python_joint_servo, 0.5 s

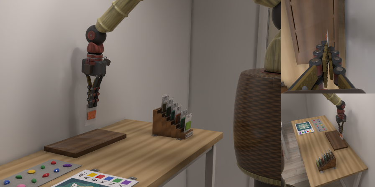R joints -14 50 22 61 -1 41 -80, 766 177 954, 9 1 -100, 99 8 9, 0. Torso joints 382. Camera -361 1386 1268, 58 -80 -16, -81 -59 1
arm.servo_j([-0.238, 0.865, 0.389, 1.073, -0.016, 0.722, -1.401])
arm.gripper.move(0.000)
torso.move(0.382)

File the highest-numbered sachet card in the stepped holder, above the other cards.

arm.servo_j([-0.109, 0.626, 0.472, 1.313, -0.006, 0.679, -1.557])
